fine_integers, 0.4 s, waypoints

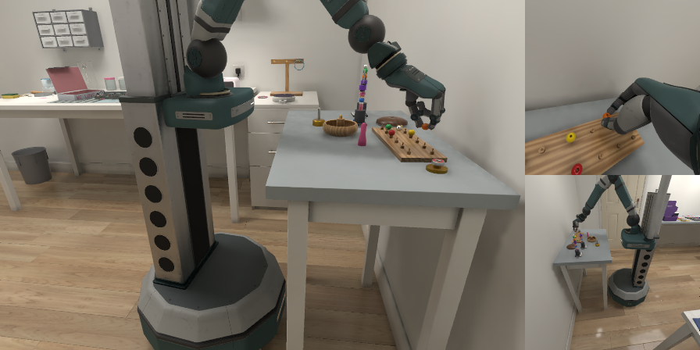R 634 -94 865, 22 27 -94, 80 -59 2, 2, tips 15 35 124, 15 60 125, 7 44 69. Base. Camera 477 -845 1033, -27 88 -39, 96 28 -3
63383,-9352,86452,-26410,-13372,-4896,209,1502,3486,12430,1550,6030,12540,677,4359,6852,0,0,0

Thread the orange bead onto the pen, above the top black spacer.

59365,-3463,92628,-25644,-14558,-4751,0,1526,4054,12216,1655,5551,12444,671,4354,6866,13,1,0
